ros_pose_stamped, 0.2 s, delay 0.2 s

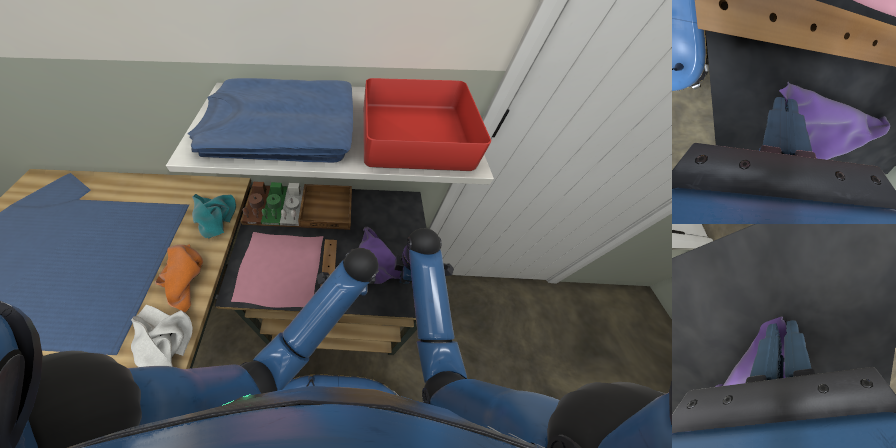R 466 -192 13, 5 -1 -100, -99 11 -5, 9. L 427 -35 52, 25 0 -97, 97 0 25, 2. Head 3 54. Camera 102 4 795, 58 3 -81, 5 -100 0
right_pose: {position: {x: 0.4665, y: -0.1925, z: 0.0133}, orientation: {x: -0.666, y: 0.746, z: -0.020, w: 0.018}}
right_gripper: {position: 0.0095}
left_pose: {position: {x: 0.4268, y: -0.0352, z: 0.0520}, orientation: {x: 0.700, y: 0.703, z: 0.089, w: 0.086}}
left_gripper: {position: 0.0018}
head: {pan: 0.051, tilt: 0.950}

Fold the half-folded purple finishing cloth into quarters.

right_pose: {position: {x: 0.4700, y: -0.1930, z: 0.0123}, orientation: {x: -0.666, y: 0.746, z: -0.020, w: 0.018}}
right_gripper: {position: 0.0045}
left_pose: {position: {x: 0.4275, y: -0.0354, z: 0.0521}, orientation: {x: 0.701, y: 0.703, z: 0.089, w: 0.086}}
left_gripper: {position: 0.0000}
head: {pan: 0.053, tilt: 0.949}
